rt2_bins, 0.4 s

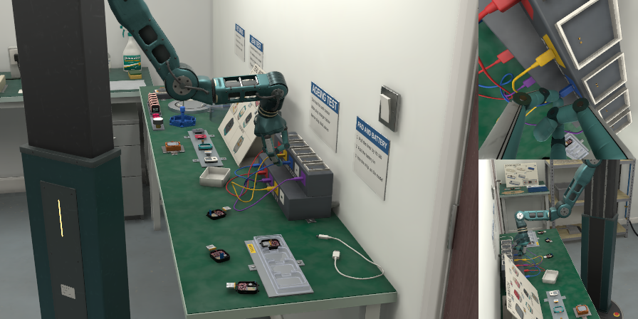R 386 -348 112, 6 -30 -95, -38 -89 26, 8, tips 0 -8 148, -18 -11 98, -7 4 149. Base. Camera -1230 -1051 775, 83 43 -35, 46 -89 1

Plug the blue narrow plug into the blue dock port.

0 129 126 129 128 128 128 237 128 129 127 128 128 128 128 128 128 128 128 128
